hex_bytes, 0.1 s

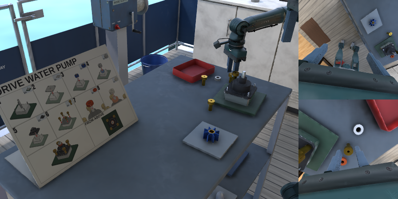R 376 594 1196, 1 100 1, -28 0 96, 38. L 334 243 615, 0 100 0, -9 0 100, 110. Base. Camera 1510, 0 53 85, 100 -1 0

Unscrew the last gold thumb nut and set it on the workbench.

8007F673E80C7FCA61A82800800800800800800000800800800
